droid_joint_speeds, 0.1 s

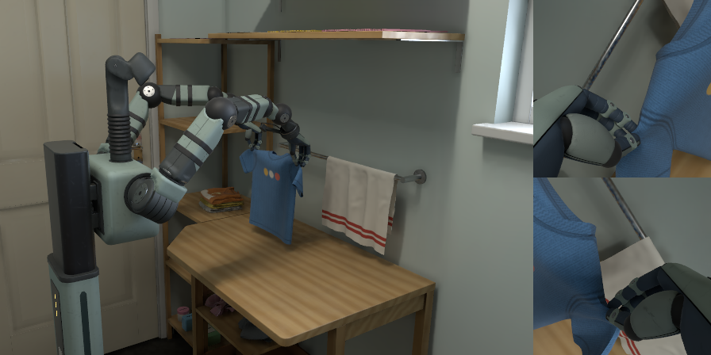R joints 146 9 34 73 38 -34 -27, 618 -131 332, -1 -1 -100, 99 17 -1, 0, tips 13 39 102, 17 49 105, 3 47 105, -11 43 102. L joints 148 11 32 75 35 -35 -27, 614 143 337, -1 1 -100, -99 17 1, 0, tips 14 -35 102, 18 -47 105, 3 -46 104, -11 -42 102. Torso joints 637. Base. Camera -425 -1497 726, 54 80 -25, 83 -55 1

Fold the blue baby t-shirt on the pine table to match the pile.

[0.02, 0.04, 0.00, 0.03, -0.01, 0.01, -0.01, 1.00, 0.000, 0.000, 0.000, 0.000, 0.000, 0.000, 0.000, 0.000, 0.000, 0.000, 0.000, 0.000, 0.01, -0.02, 0.01, 0.01, 0.01, 0.00, 0.02, 1.00, 0.000, 0.000, 0.000, 0.000, 0.000, 0.000, 0.000, 0.000, 0.000, 0.000, 0.000, 0.000, 0.000, -0.004, 0.001, -0.01]
